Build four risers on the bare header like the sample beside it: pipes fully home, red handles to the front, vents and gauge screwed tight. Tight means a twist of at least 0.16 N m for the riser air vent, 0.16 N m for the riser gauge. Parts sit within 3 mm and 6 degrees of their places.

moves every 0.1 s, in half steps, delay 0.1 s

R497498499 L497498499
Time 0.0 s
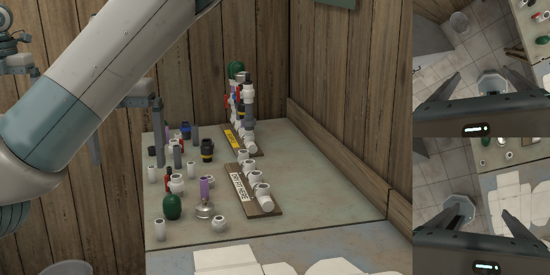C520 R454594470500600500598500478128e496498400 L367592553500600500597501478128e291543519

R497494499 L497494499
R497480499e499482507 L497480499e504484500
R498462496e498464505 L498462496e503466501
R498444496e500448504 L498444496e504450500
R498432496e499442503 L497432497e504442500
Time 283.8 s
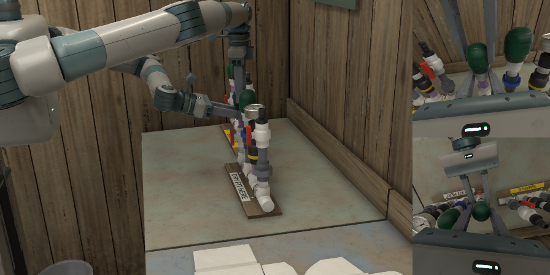C520 R522606614500600500521500598052e482533538 L526618614595529512513500401038e436586685

R498498496500534500490
R498498496500564500500
R498498496500586500500
R498498496500592500500
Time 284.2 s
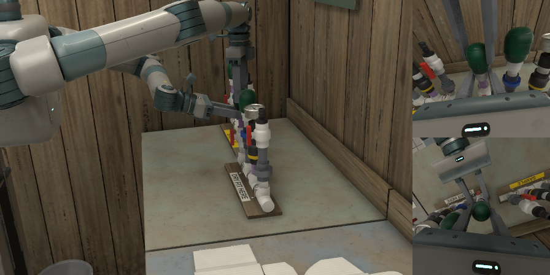C520 R522606614500600500542500591052e482533538 L526618614595529512513500401038e436586686

R498498496500576500500
R498498496500554500500
R498498496500540500500
R498498496500532500500
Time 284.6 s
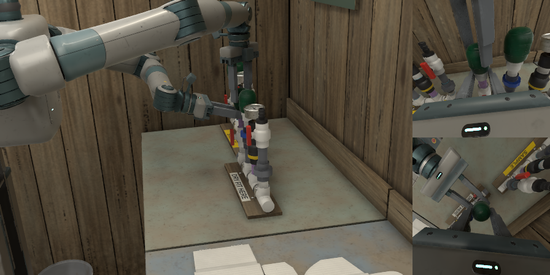C520 R522606614500600500575500566052e482532538 L526618614595529512513500401038e436586686

R498498496500532500500
R498498496500530500500
R498498496500524500500
R498498496500518500500
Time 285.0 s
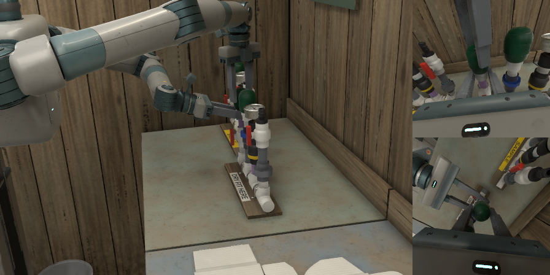C520 R522606614500600500585500552052e482531538 L526618614595529512512500401038e436586686

R498498496500514500500
R498498496500512500500
R498498496500510500500
R498498496500500500500 L498498499500500500500
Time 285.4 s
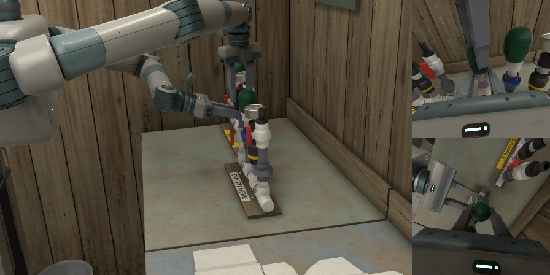C520 R522606614500600500589500546052e482531538 L526618614595529512512500401038e436586686

hold
R498498496500496500500
hold
L498498496
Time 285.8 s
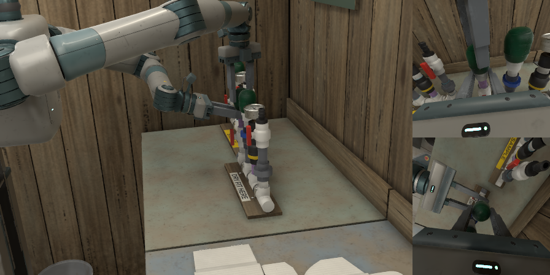C520 R522606614500600501589500546052e482531538 L526618614595529512513500401038e436586686

R498498496500498500519 L498498496500502500522
hold
hold
hold
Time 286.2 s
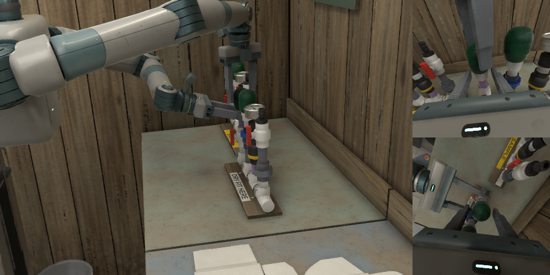C520 R522606614500600500589500546071e482531538 L526618614595529512512500401060e436586686

R495494497 L495494497
R495462497 L464484494
R496424495 L429472489499500502500
R493398484 L402464486497498520500
R486394473 L396458485493498541500
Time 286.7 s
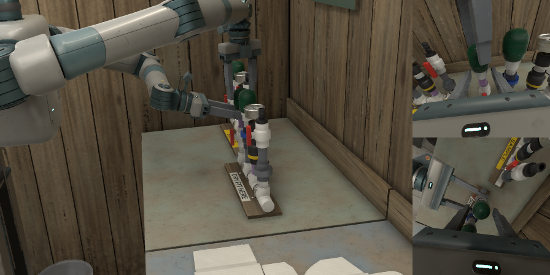C520 R522601614500600501589500546071e481529538 L522616614595530511512500401060e434586687

R485398460 L397458483493500560500
R484414450500494500500 L409454483492502566500
R479434440500488500500 L427446485494502567500
R475452430500480500500 L443436490493500564500
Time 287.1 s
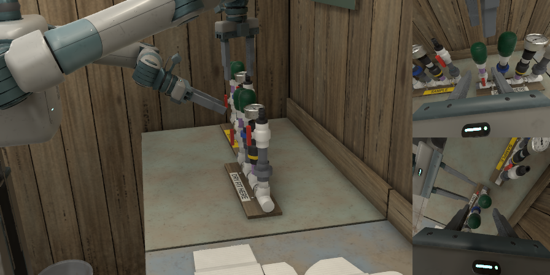C520 R520585609500600501588499547071e481518532 L505610612584554510512499401060e437578688

R473460426500478500500 L453430489493500564500e536394494
R469462410500474500500 L457424490492500566500
R460460383499468502500 L461416490491500567500e528386489
R451460356499464502500 L469418490492500559500
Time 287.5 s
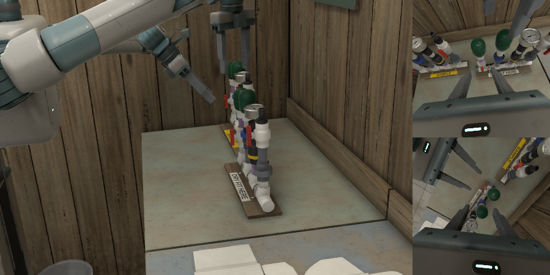C520 R517577597501600501582499557071e484511517 L497600611559580507512500401060e443562687

R445458338499462502500 L480440490494500539500e514422490
R446462341499464502500
R453468364499470502500
R464476399499476502500
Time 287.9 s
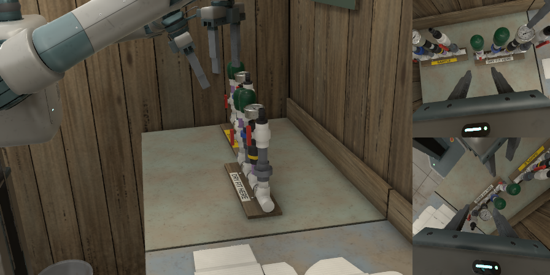C520 R509571573501600501568499573071e485504491 L494590610536593504512500401060e445548685

R477486443 L497498501
hold
R495498492
hold
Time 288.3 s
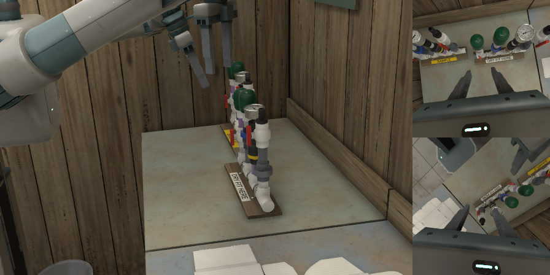C520 R505568561501600501561499580071e484503477 L494590610536593504513500401060e445547686

hold
hold
hold
hold
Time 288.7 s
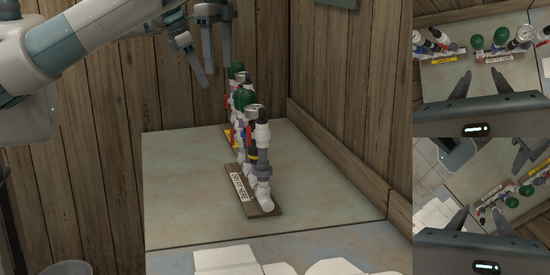C520 R504568561500600501560499580071e484503478 L494590610536593504513500401060e445547686

hold
hold
hold
hold
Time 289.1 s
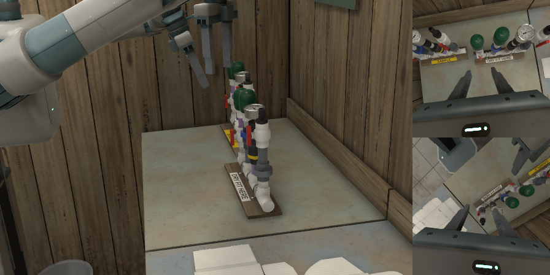C520 R505568561500600501560500580071e484503478 L494590610536593504513500401060e445547686

hold
hold
hold
hold
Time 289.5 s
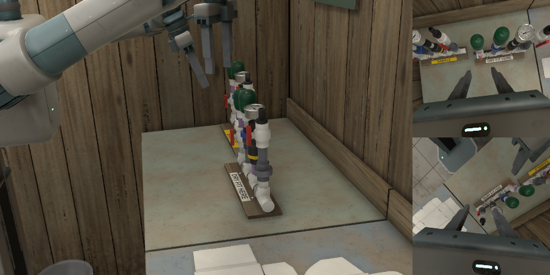C520 R505568561500600501560500580071e484503478 L494590610536593504513500401060e445547686

done
